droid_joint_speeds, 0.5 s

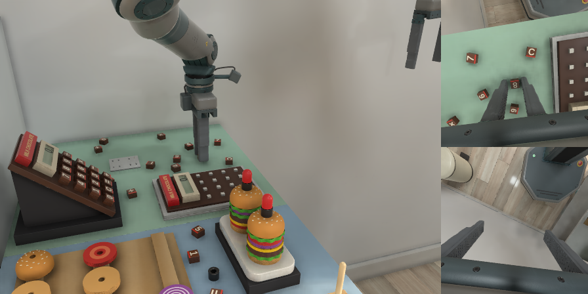R joints 97 -24 144 144 -47 -57 -131, 317 -307 201, 0 0 -100, 0 100 0, 128. L joints 48 49 -88 95 -122 64 -55, 504 324 18, 0 0 -100, -95 31 0, 29. Torso joints 946. Base. Camera -257 807 460, 74 -52 -43, -58 -81 0

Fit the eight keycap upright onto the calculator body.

[0.00, 0.00, 0.00, 0.00, 0.00, 0.00, 0.00, 0.00, 0.01, 0.00, 0.00, 0.00, 0.01, 0.01, 0.00, 1.00, 0.000, 0.000, 0.000, 0.000]
